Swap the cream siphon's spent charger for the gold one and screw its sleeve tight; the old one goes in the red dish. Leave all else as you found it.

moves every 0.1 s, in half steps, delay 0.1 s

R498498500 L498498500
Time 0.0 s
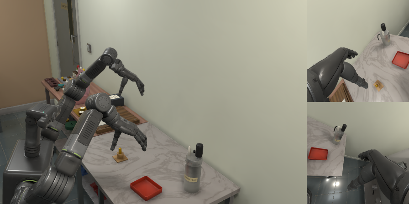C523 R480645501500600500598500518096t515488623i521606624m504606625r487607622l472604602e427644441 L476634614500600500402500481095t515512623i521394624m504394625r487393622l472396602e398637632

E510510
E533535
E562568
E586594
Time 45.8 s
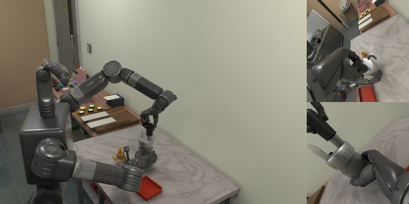C523 R496722611505517598600500495073t514504624i521592625m503593625r487594622l472592608e482680499 L501677607500600499574500433026t513475624i523433625m506432625r490457556l478458551e453606617

L495448496500602500500e451450519
L497450497502604501500e444456531
L493460517502590501500
L483476545500568500500e441500579
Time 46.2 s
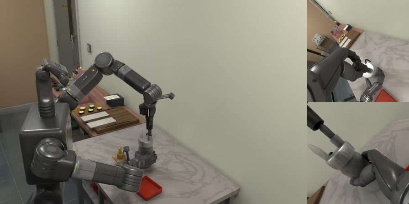C523 R496722611505517598600500495073t514504624i521592625m503593625r487594622l472592608e482680499 L501668607500600500514500401026t513475624i523433625m506432625r490457556l478458551e443596621

L476500572500548500500e443528602
Rt506546491l501500500 L473530586500538500500e445556611
L471554590500534500500e448576610
L471566585500532500500e445596607
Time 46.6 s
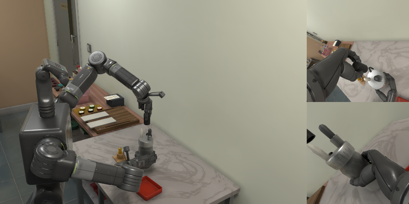C523 R496722611505517598600500495073t515504624i521592625m503593625r487594622l472592608e482681499 L497671622500600500480500402026t513475624i523433625m506432625r490457556l478458551e431600639

Ri500472498l500501500 L472570582501532498500e438598596
L472574577501532498500e432606584
L476574574501532498500e428602570
L476580574500532500500e423592555
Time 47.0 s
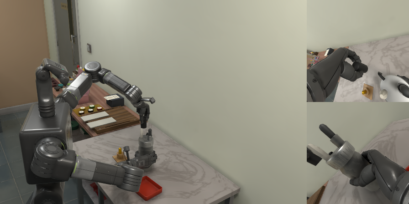C523 R496722611505517598600500495073t515504624i520592625m503593625r487594622l472593608e482680498 L492685639500600499458500409026t513475624i523433625m506432625r490457556l478458551e419620659

L477582571501532498500e425582540
L477586566501532498500e427572530
L480590559501532498500e435562521
L482596553502532501500e444554516
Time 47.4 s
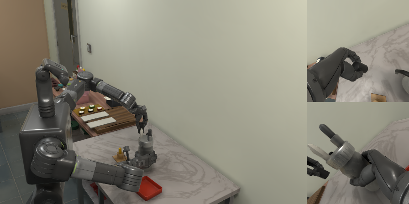C523 R496722611505517598600500495073t515504624i520592625m503593625r487594622l472593608e482680498 L488703654500600500439500421026t513475624i523433625m506432625r490457556l478458551e404637668

L485598541501532498500e462544508
L490600530501532498500e478532506
Re499498502 L493594517500524500500e493528501
L496576505500512500500
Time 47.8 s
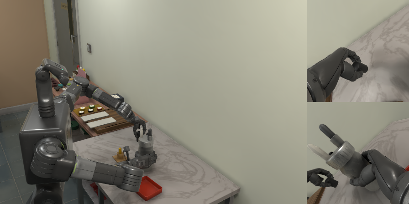C523 R496722611505517598600500495073t515504624i520592625m503593625r487594622l472593608e482680498 L485724662500600500422500437026t513475624i523433625m506432625r490457556l478458551e396646670

L499554497
L500536496
L499518497
L497506497
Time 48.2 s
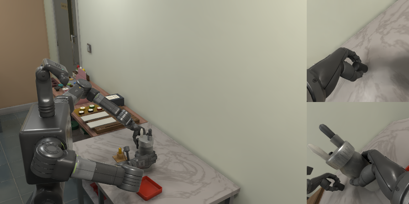C523 R496722611505517598600500495073t515504624i520592625m503593625r487594622l472593608e482681498 L485735663500600500421500439026t513475624i523433625m506432625r490457556l478458551e399650670

hold
hold
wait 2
L499498497
L501498498
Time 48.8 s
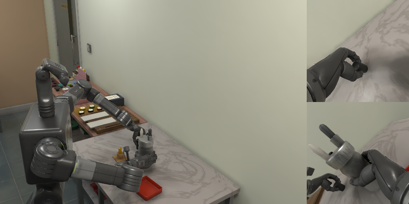C523 R496722611505517598600500495073t515504624i520592625m503593625r487594622l472593608e482681498 L485735663500600500421500439026t513475624i523433625m506432625r490457556l478458551e399650670

Rt505546491m501486499l499501500
L498496499
Rt504546491i500473498l500497501
Rl501498501
